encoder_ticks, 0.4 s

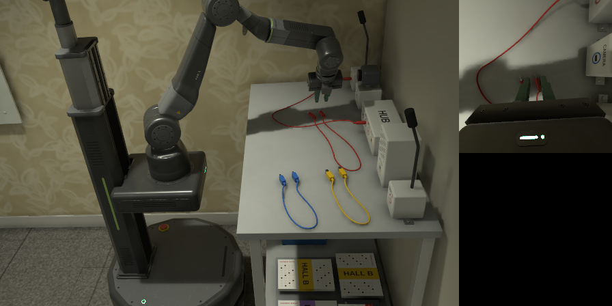R joints -16 40 68 27 71 -90, 599 187 67, -6 42 -90, 99 12 -1, 22. Torso joints 309. Base. Camera 451 -1299 843, -11 83 -55, 99 7 -9
1871,2500,2818,2350,2857,1028,22,309,0,0,2048

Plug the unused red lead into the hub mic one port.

1882,2525,2803,2347,2880,930,22,309,0,0,2048
